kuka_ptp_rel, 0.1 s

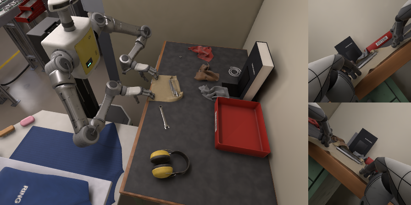R joints 36 49 -83 136 -30 -82 90, 500 -98 901, 51 11 -85, 83 17 53, 104, tips 9 -10 133, 25 114 134, 6 114 135, -11 113 132. L joints 51 46 -101 134 -31 -95 105, 502 83 906, 58 -8 -81, -80 11 -59, 79, tips 11 -4 134, 24 -99 136, 6 -99 135, -12 -99 131. Torso joints 718. Base. Camera 727 -835 1820, -14 61 -78, 98 21 -1

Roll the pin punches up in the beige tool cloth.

R: PTP_REL {A1 -0.38, A2 -0.37, A3 -0.20, A4 0.26, A5 -0.53, A6 -0.84, A7 -0.19}
R: GRIP(92.6)
L: PTP_REL {A1 -0.13, A2 0.12, A3 -0.10, A4 0.38, A5 -0.10, A6 -0.07, A7 -0.18}
L: GRIP(64.3)
